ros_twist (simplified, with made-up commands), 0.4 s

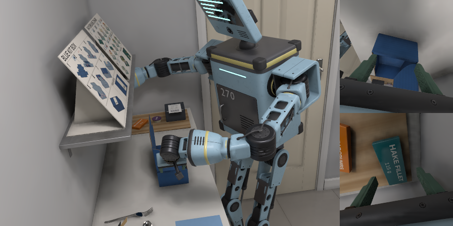R 399 -701 946, -11 -22 -97, 89 -46 1, 82. L 485 57 992, -25 -50 -83, 89 -45 0, 80. Base. Camera 990 1015 1759, -43 -79 -43, -85 52 -11

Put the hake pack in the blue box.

right_twist: {linear: {x: -0.019, y: -0.009, z: -0.055}, angular: {x: 0.00, y: 0.00, z: -0.02}}
right_gripper: {position: 0.082}
left_twist: {linear: {x: 0.000, y: 0.000, z: 0.000}, angular: {x: 0.00, y: 0.00, z: 0.00}}
left_gripper: {position: 0.080}
cmd_vel: {linear: {x: 0.000, y: 0.000}, angular: {z: 0.000}}
